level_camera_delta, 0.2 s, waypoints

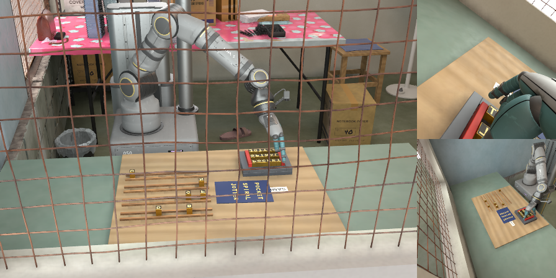R 201 686 1266, 23 97 0, 8 -2 -100, 60, tips 13 -11 103, 12 88 104, 6 36 62. Base. Camera 743, 0 45 89, 100 1 0

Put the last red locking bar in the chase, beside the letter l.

R481455509500500500501t500500500i500500500m500501499 B500500500
